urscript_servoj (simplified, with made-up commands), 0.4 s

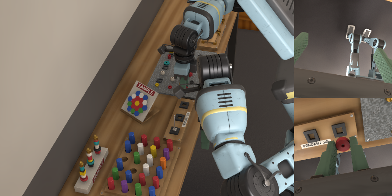R joints 131 21 -98 92 -80 86 -111, 520 -66 920, 0 0 -100, 1 -100 0, 23. L joints 149 65 -81 124 -59 111 -114, 355 293 1093, 0 0 -100, 0 -100 0, 110. Torso joints 360. Base. Camera 187 1230 2040, 26 -71 -66, -95 -30 -5
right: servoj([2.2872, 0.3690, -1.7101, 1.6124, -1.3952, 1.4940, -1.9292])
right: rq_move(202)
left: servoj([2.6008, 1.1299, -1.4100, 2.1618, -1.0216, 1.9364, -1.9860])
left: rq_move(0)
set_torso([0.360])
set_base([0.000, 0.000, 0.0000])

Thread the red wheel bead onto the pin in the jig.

right: servoj([2.3238, 0.1081, -1.6778, 1.3779, -1.3351, 1.5309, -1.8996])
right: rq_move(214)
left: servoj([2.6022, 1.1295, -1.4092, 2.1614, -1.0204, 1.9367, -1.9854])
set_base([0.000, 0.000, -0.0002])
